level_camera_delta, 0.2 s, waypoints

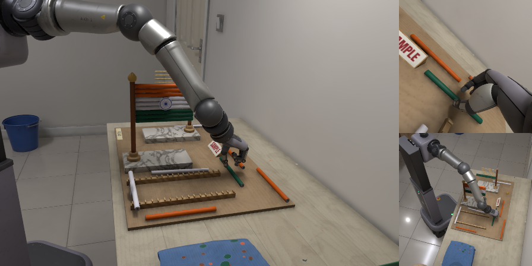R 122 416 808, -4 99 14, 96 0 30, 11, tips 12 23 105, 13 56 106, 5 37 62, -9 34 55. Base. Camera 1257, 2 37 93, 100 -6 0

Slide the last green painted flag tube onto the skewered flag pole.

R500520500499501500501t500500500i499500500m500500499r500500499 B500500500
